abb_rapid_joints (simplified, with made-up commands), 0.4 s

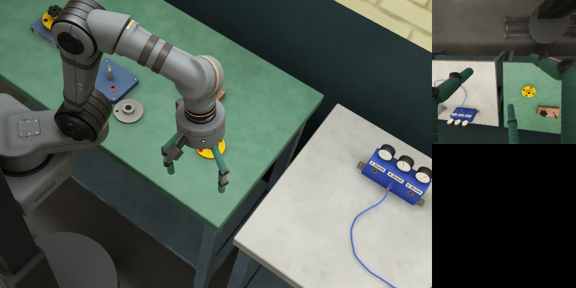R joints 39 33 -1 107 -25 79 -137, 258 -389 333, -1 -13 -99, -68 73 -9, 128. Torso joints 842. Base. Camera -292 -707 1401, 49 26 -83, 59 -80 9
MoveAbsJ [39.4,33.3,-1.0,107.1,-25.3,79.3,-136.8], v10, fine, tool0;
g_MoveTo 128.0;
Set_torso [842.0];
Set_base [0.0,0.0,0.0];

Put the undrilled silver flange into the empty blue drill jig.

MoveAbsJ [39.5,33.0,-1.0,106.9,-25.4,79.6,-136.8], v150, fine, tool0;
Set_torso [798.2];
Set_base [0.0,0.1,0.0];
